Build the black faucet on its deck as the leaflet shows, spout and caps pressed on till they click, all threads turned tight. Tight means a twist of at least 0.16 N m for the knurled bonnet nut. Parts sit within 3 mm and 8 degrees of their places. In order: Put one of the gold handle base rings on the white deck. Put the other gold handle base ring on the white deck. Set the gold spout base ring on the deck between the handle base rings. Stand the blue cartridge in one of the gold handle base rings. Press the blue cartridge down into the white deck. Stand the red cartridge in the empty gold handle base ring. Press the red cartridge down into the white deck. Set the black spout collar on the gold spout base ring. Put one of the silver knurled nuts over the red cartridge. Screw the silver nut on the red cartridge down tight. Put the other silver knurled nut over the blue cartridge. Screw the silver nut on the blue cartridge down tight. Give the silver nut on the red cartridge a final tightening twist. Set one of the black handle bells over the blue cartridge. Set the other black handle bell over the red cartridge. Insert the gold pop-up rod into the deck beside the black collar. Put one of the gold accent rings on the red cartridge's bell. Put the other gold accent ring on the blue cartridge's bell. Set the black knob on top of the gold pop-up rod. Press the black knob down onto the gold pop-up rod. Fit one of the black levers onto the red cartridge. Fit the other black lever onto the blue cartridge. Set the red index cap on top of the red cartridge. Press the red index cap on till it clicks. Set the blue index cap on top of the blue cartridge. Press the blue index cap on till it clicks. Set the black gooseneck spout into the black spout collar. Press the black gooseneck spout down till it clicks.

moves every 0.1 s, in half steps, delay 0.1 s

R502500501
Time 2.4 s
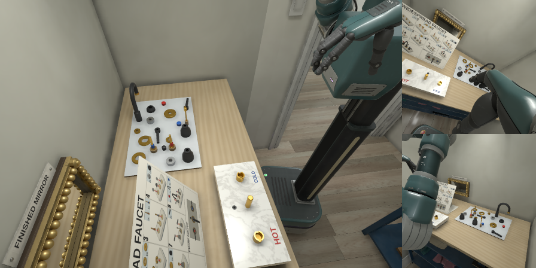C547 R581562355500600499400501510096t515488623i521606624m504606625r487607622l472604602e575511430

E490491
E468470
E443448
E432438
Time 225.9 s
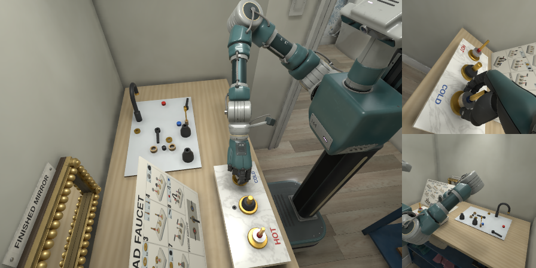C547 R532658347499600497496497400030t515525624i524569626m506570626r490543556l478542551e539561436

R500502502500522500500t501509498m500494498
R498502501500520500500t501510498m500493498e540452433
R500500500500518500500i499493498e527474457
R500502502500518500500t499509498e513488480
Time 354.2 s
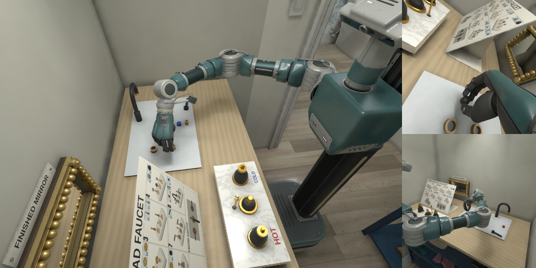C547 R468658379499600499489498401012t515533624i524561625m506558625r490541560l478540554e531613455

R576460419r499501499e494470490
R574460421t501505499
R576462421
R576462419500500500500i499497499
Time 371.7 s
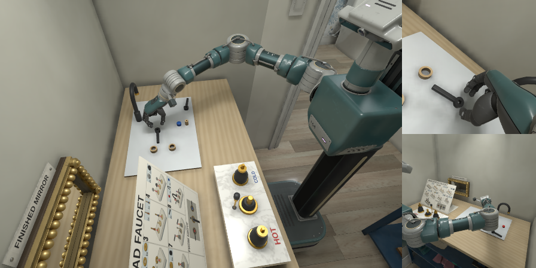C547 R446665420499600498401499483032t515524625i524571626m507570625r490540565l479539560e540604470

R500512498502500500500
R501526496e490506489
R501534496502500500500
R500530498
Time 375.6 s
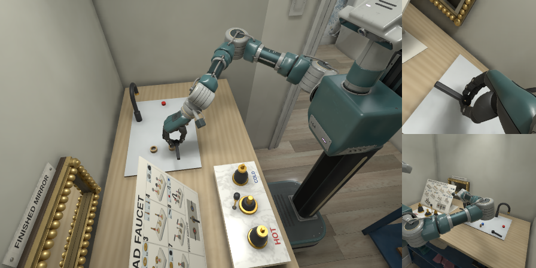C547 R474655382498600500401498485017t514530625i524563626m507561625r490542556l478542551e535595460

R568470411e478474437
R568472411500502500500e479470431
R566470411e482470428
R566472411e483476424
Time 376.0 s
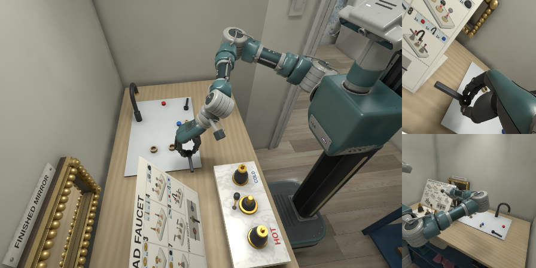C547 R488649364498600500401498486017t514530625i524563626m507561625r490542556l478542551e531589448

R568470411e486478419
R568470411e491476416
R568472411e496476413
R566470411e501476410
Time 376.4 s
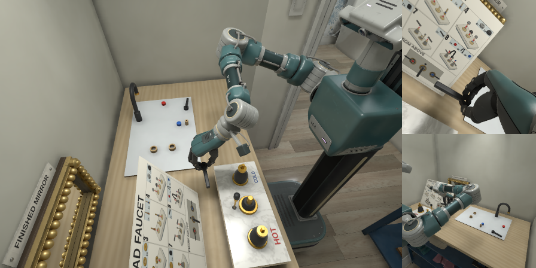C547 R501643346499600499401498486017t514530625i524563626m507561625r490542556l478542551e528584432

R568472411500502498500e505476407
R568472411
R568472411
R566476411
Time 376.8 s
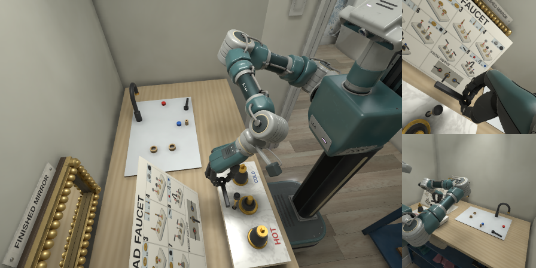C547 R515637328499600500401499487017t514530625i524563626m507561625r490542556l478542551e529579413

R566478411
R566482413500500502500
R562488418t505527490i497484494r500501499e535492412
R549502440e531496431
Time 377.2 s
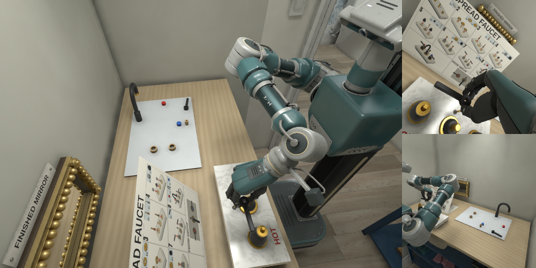C547 R528632309499600500401499487017t514530625i524563626m507561625r490542556l478542551e534577393

R531510462
R514510483
R505504495498502500500
hold
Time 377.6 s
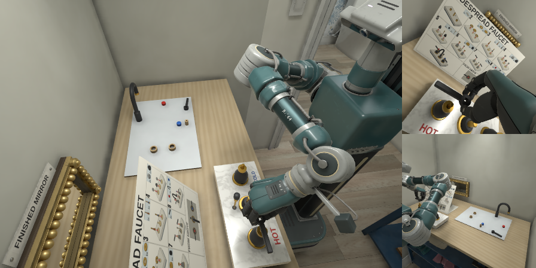C547 R535634300499600500401499487017t515530625i524563626m507561625r490543556l478542551e539577383

hold
R501498502
hold
hold
R501500504
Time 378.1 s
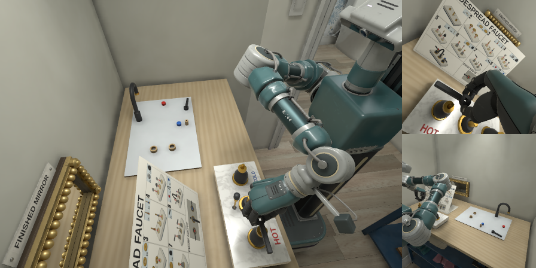C547 R535634300499600499401499488017t515530625i524563626m507561625r490543555l478542551e539577383

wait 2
R501498502
hold
R505502497
R515510487494498499500
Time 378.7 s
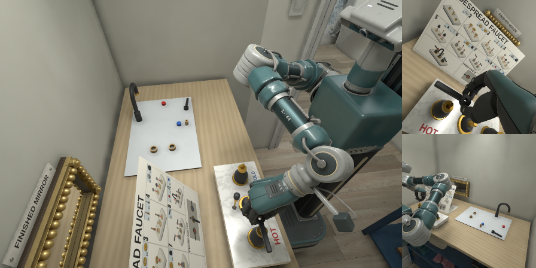C547 R535634301499600499401499488017t515530625i524563626m507561625r490543555l478542551e538577383

R521520482493498496500
R520524486495498497500
R512524493496498499500
R507522497
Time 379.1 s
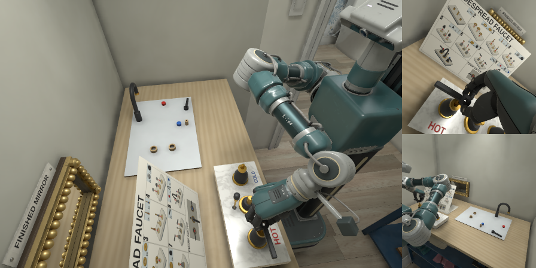C547 R538637298501600496401500487017t515530625i524563626m507561625r490543555l478542551e538579381

R502516500
hold
hold
hold
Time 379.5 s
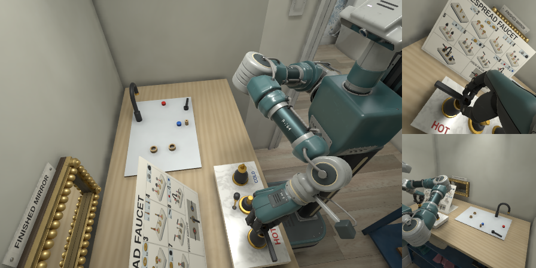C547 R538641297501600495401500486017t515530625i524563626m507561625r490543555l478542551e538581381

hold
hold
R504500501
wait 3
R502508500500502498500
R501518502503504497500e493524494
R501522502e491532494
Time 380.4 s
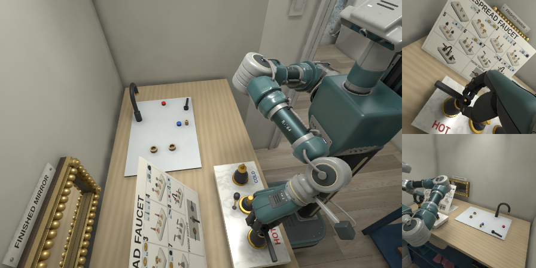C547 R538642297501600495401501487017t515530625i525563626m507561625r490543555l478542551e538581381

R502516500e490530498
R502508500
hold
hold
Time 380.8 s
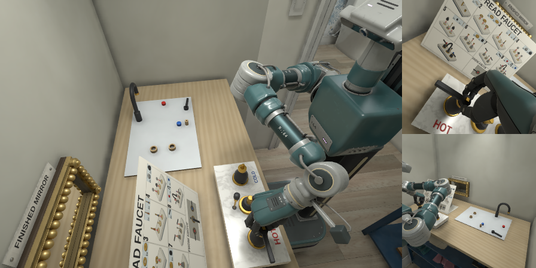C547 R538645297502600496401502488017t515530625i525563626m507561625r490543555l478542551e536587380

Rt502521494i497487496m499492497
Rt501507498i499496499m500497499
Rt500499500i500501500m500501500
Rt500499500i500501500
Rt500499500i500502500m500502500
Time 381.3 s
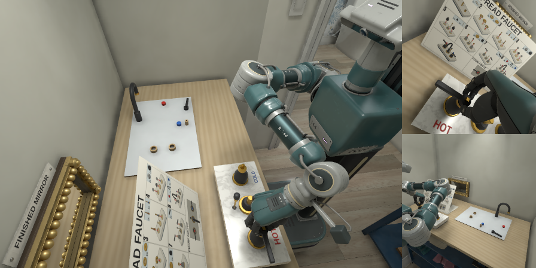C547 R538645297502600496401502488019t515529625i524564626m507562625r490543555l478542551e536586380

Rt500498500i500502500m500502500
Rt500495500i500506500m500506500r500499501l500499501
Rt500494499i500506499m500507500r500499502l500500503
Rt500497499i499504499r500499505l500499504
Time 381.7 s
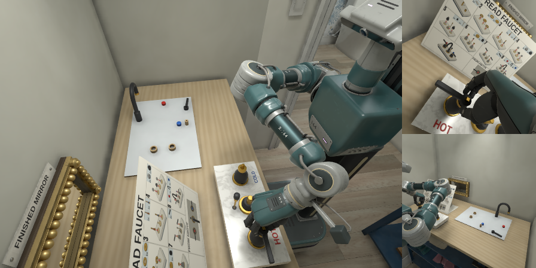C547 R538645297502600496401502488025t515526625i525567626m507565625r490543556l478542551e536587380

Rr500499504l501498506
R502498500r500499507
R502484500i500499500l500499502
R501470504r500499504l500500502
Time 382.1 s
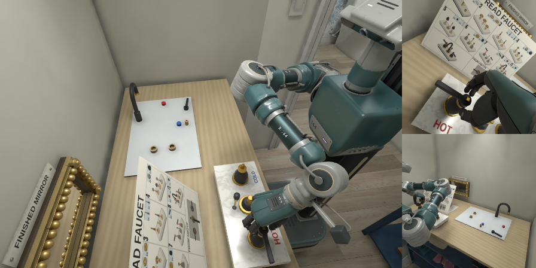C547 R538645297502600496401502488033t515523624i524571625m507571625r490541561l478540557e536587380

R496462518r500500502
R489464537
R476472566l501499501
R466482593
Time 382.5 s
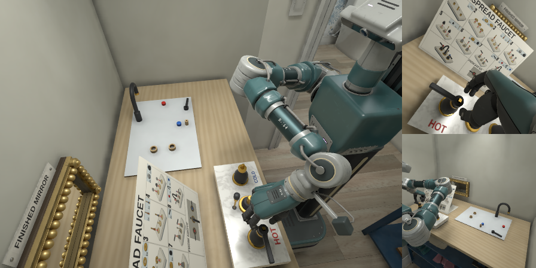C547 R537639300502600496401502488033t515523624i524570625m507571625r490540566l478540559e535584384

R462490608e468490610
R461494612502500500500
R461496612
R462500610502498500500
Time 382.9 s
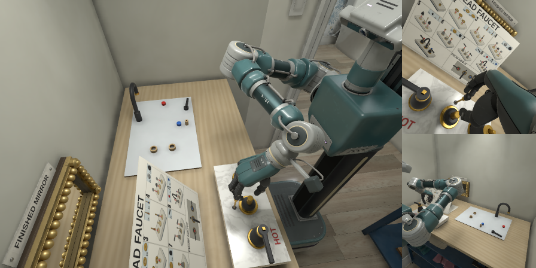C547 R530636321502600496401501488033t515523624i524570625m507571625r490541566l479539560e529582404

R462502610e496508622
R462502610e506508623
R462502610502500500500e515512621
R460502608e521518620
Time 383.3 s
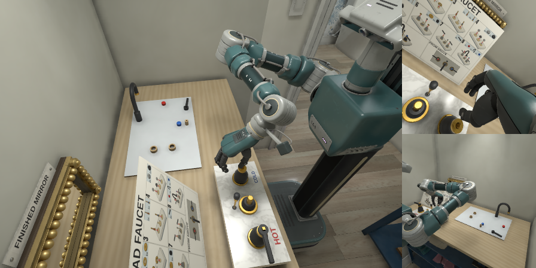C547 R521636344501600496401501487033t515523624i524570625m507571625r490541566l479539560e528583429

R460502608e532518618
R460502608
R462504608
R462504608502500500500
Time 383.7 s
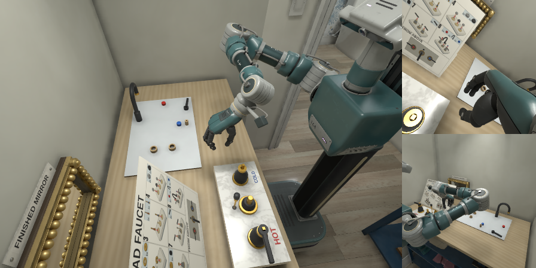C547 R513637367501600497401501487033t515523624i524570625m507571625r490541566l479539560e534587454

R462502608
R463502606501498502500e569526592
R461502606e573524585
R460502608
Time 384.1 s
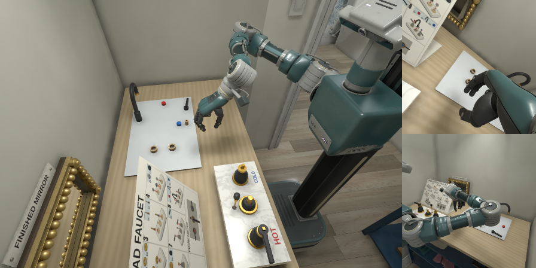C547 R505638389501600498401500486033t515523624i524570625m507571625r490541566l479539560e546593475

R460502608
R462502608502500500500
R462502608
R460502608
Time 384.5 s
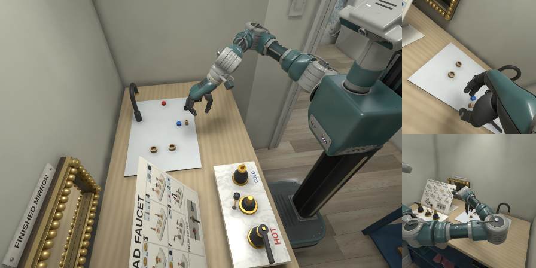C547 R496638412500600498401500486033t515523624i524570625m507571625r490541566l479539560e560599489

R460506608
R461514606e551516528
R463526604501500502500e542512520
R464536600
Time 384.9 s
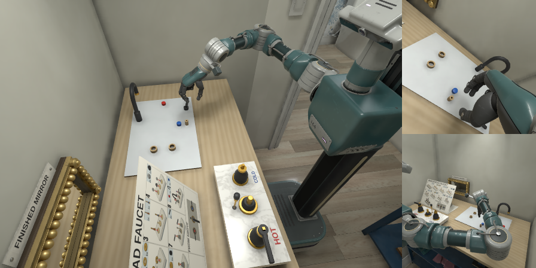C547 R488640435500600498401500486033t515523624i524570625m507571625r490541566l479539560e571603496

R468552593
R471570579
R480580557502498500500
R488580534
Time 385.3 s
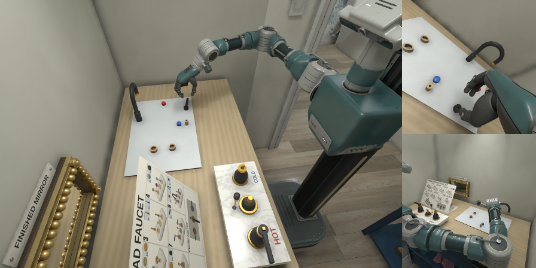C547 R481651454499600499401499486033t515523624i524570625m507571625r490541566l479539560e577607498

R497562514
R501540502500500502500
R502516499
R502504499
